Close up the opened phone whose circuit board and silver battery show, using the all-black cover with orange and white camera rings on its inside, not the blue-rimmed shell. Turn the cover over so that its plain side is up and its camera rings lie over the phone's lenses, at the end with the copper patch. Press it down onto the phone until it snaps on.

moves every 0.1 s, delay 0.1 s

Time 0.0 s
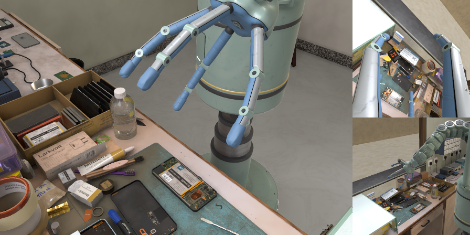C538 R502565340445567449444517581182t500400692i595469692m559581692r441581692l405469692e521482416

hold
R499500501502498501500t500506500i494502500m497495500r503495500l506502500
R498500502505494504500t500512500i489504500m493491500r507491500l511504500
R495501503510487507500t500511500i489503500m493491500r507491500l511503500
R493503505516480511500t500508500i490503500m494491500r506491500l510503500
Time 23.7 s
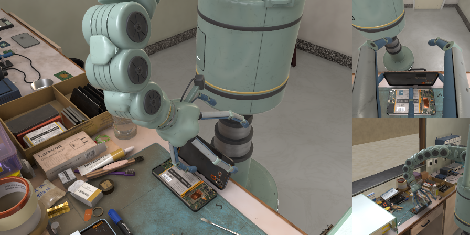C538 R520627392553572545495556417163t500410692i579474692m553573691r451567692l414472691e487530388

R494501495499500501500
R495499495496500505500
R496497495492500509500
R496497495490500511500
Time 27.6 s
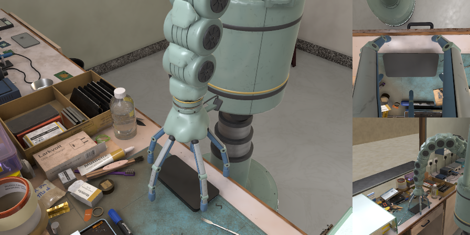C538 R503640377496600497477496403175t500407692i590471692m556577692r445576692l410471692e516512390

R489481490489500513500t500509500i490503500m494492500r506491500l510503500
R488486490489500514500t500497500i499500500m499499500r501499500l502500500
R487491488488500515500t500496500i499500500m500500501r500500501l501500500
R487496489488500515500t500498500i497501500m498497500r501498500l503501500
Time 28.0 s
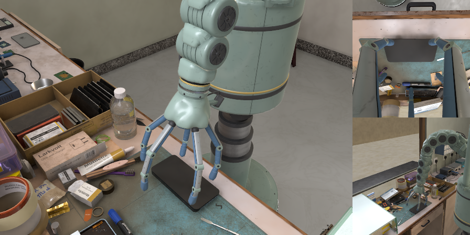C538 R497633372479596481480476405159t500414692i581474692m550569692r450568692l419474692e520506393

R489500490491500512500t500504499i497501499m498498499r502497499
R492502493494500508500t500505500i498501500
Ri498501500m499499500r501499500l503501500
R499501500498500502500t500502501i497501501r501498501
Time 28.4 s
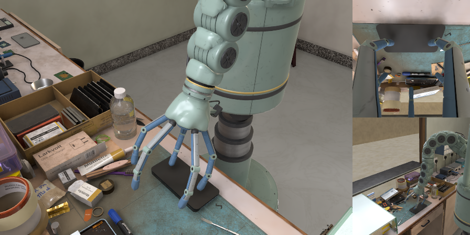C538 R492632367466589470485463408152t500417691i578475692m549567691r452566691l423475692e522509394

Rt500499500i499500500m499499500r501499500l501500500
R500500500t500501500i498501500m498497500r502498500l502501500
Ri502499500m500500499r499501500l498499500
Rt500501500
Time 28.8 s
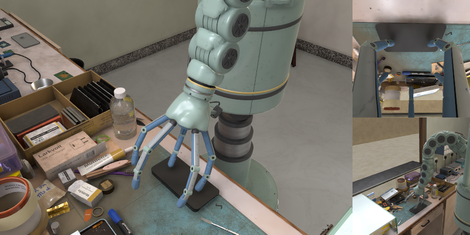C538 R492632367465588469485462409147t500418692i575476692m547565692r454564692l425476692e522510394

R500501500m501501500r499502500
R501503501
R501504501501501501500
R501504501i500500499
R500503500500500500500
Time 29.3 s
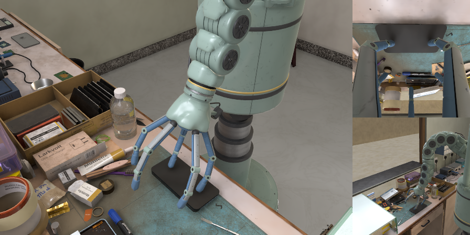C538 R493633368465588469485462409150t500419692i578475692m548566692r452566692l423475692e523511394

R500503501
hold
R500500500
hold
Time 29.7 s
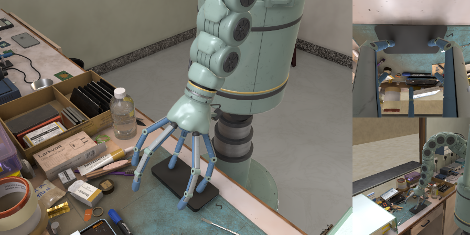C538 R493634368465588469485462409149t500419692i577475691m548566692r452566692l423475692e523512393

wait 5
Rt500499499
R499501500
hold
R499501499
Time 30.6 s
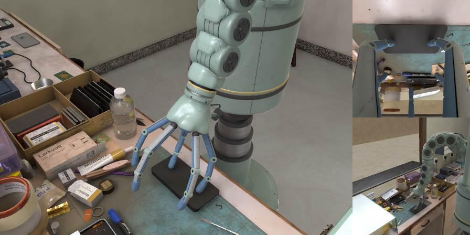C538 R493634368465588469485462409150t500418691i577475691m548566692r452566692l423475692e522512393

R499501499t500501501
Ri500500501
R499503500
R500503500
